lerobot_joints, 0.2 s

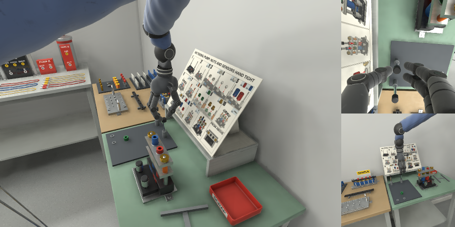R joints 118 29 -126 106 -61 19 4, 748 -148 988, -4 3 -100, -94 34 5, 25, tips 0 -25 177, 15 23 178, -15 23 178. Torso joints 705. Camera 285 -696 1435, 57 63 -53, 73 -68 -2
{"j1.pos": 117.6, "j2.pos": 28.9, "j3.pos": -126.5, "j4.pos": 106.2, "j5.pos": -61.5, "j6.pos": 19.2, "j7.pos": 4.1, "grip.pos": 16, "thumb_x.pos": 0.0, "thumb_y.pos": -24.5, "thumb_z.pos": 176.6, "index_x.pos": 15.2, "index_y.pos": 22.9, "index_z.pos": 178.4, "middle_x.pos": -15.2, "middle_y.pos": 22.6, "middle_z.pos": 177.9, "t1.pos": 704.8}

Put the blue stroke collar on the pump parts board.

{"j1.pos": 120.6, "j2.pos": 32.5, "j3.pos": -126.6, "j4.pos": 110.8, "j5.pos": -62.8, "j6.pos": 19.7, "j7.pos": 4.5, "grip.pos": 17, "thumb_x.pos": 0.0, "thumb_y.pos": -25.1, "thumb_z.pos": 176.6, "index_x.pos": 15.2, "index_y.pos": 23.6, "index_z.pos": 178.4, "middle_x.pos": -15.2, "middle_y.pos": 23.3, "middle_z.pos": 177.9, "t1.pos": 705.1}
